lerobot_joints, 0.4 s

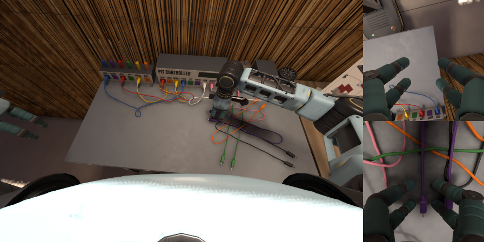R joints 61 44 -77 108 68 -94 -97, 424 -168 18, -3 -8 -100, -93 36 0, 22, tips 18 -18 131, 19 20 131, -19 20 131, -19 -20 131. L joints 75 119 -61 135 106 -96 -88, 264 417 213, 0 0 -100, 30 95 0, 41, tips 18 28 131, 19 -28 131, -19 -28 131, -19 28 131. Torso joints 713. Base. Head 0 63. Camera 115 1 543, 45 0 -89, 0 -100 0
{"right_j1.pos": 61.1, "right_j2.pos": 44.3, "right_j3.pos": -76.8, "right_j4.pos": 108.4, "right_j5.pos": 67.7, "right_j6.pos": -93.9, "right_j7.pos": -97.1, "right_grip.pos": 20, "right_thumb_x.pos": 18.2, "right_thumb_y.pos": -18.4, "right_thumb_z.pos": 130.8, "right_index_x.pos": 18.6, "right_index_y.pos": 19.9, "right_index_z.pos": 130.5, "right_middle_x.pos": -18.6, "right_middle_y.pos": 19.9, "right_middle_z.pos": 130.6, "right_ring_x.pos": -18.6, "right_ring_y.pos": -20.2, "right_ring_z.pos": 130.6, "left_j1.pos": 75.3, "left_j2.pos": 118.6, "left_j3.pos": -60.7, "left_j4.pos": 135.0, "left_j5.pos": 106.4, "left_j6.pos": -96.1, "left_j7.pos": -88.5, "left_grip.pos": 36, "left_thumb_x.pos": 18.4, "left_thumb_y.pos": 28.4, "left_thumb_z.pos": 130.8, "left_index_x.pos": 18.6, "left_index_y.pos": -28.3, "left_index_z.pos": 131.0, "left_middle_x.pos": -18.6, "left_middle_y.pos": -28.2, "left_middle_z.pos": 131.1, "left_ring_x.pos": -18.6, "left_ring_y.pos": 28.3, "left_ring_z.pos": 131.0, "t1.pos": 712.8, "forward.pos": 0.0, "left.pos": 0.0, "turn_left.pos": 0.0, "pan.pos": -0.1, "tilt.pos": 63.1}

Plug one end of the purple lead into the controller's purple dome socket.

{"right_j1.pos": 61.1, "right_j2.pos": 44.3, "right_j3.pos": -76.9, "right_j4.pos": 108.5, "right_j5.pos": 67.6, "right_j6.pos": -93.7, "right_j7.pos": -97.1, "right_grip.pos": 10, "right_thumb_x.pos": 18.2, "right_thumb_y.pos": -11.9, "right_thumb_z.pos": 130.8, "right_index_x.pos": 18.6, "right_index_y.pos": 15.3, "right_index_z.pos": 130.5, "right_middle_x.pos": -18.6, "right_middle_y.pos": 13.7, "right_middle_z.pos": 130.6, "right_ring_x.pos": -18.6, "right_ring_y.pos": -13.9, "right_ring_z.pos": 130.5, "left_j1.pos": 75.3, "left_j2.pos": 118.6, "left_j3.pos": -60.7, "left_j4.pos": 135.0, "left_j5.pos": 106.4, "left_j6.pos": -96.1, "left_j7.pos": -88.5, "left_grip.pos": 37, "left_thumb_x.pos": 18.4, "left_thumb_y.pos": 28.8, "left_thumb_z.pos": 131.5, "left_index_x.pos": 18.6, "left_index_y.pos": -29.2, "left_index_z.pos": 131.1, "left_middle_x.pos": -18.6, "left_middle_y.pos": -28.1, "left_middle_z.pos": 131.2, "left_ring_x.pos": -18.6, "left_ring_y.pos": 28.7, "left_ring_z.pos": 130.9, "t1.pos": 712.8, "forward.pos": 0.0, "left.pos": 0.0, "turn_left.pos": 0.0, "pan.pos": 0.0, "tilt.pos": 63.0}
